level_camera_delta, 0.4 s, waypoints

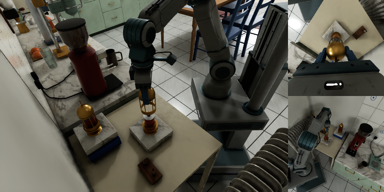R -28 407 441, 1 100 -1, -8 -1 -100, 59. Base. Camera 1441, -6 68 73, 100 9 0

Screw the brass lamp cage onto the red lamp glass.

R499535497502500500494 B500500500
